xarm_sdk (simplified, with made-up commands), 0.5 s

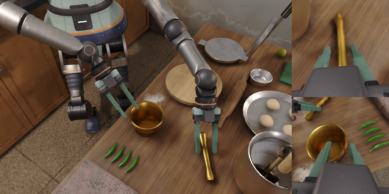R 561 127 106, 59 45 -67, 37 -89 -27, 38. L 709 353 26, 67 -11 -73, -17 -99 0, 42. Camera 1035 98 723, -64 11 -76, 19 98 -1
right.set_servo_cartesian([560.8, 127.1, 105.7, -158.4, -44.0, 7.2])
right.set_gripper_position(402)
left.set_servo_cartesian([709.3, 353.1, 26.3, -179.9, -43.1, -9.6])
left.set_gripper_position(451)

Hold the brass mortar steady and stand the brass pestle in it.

right.set_servo_cartesian([588.8, 138.5, 70.1, -157.7, -45.9, 5.3])
right.set_gripper_position(302)
left.set_servo_cartesian([712.2, 352.2, 18.5, -179.2, -43.1, -10.1])
left.set_gripper_position(0)
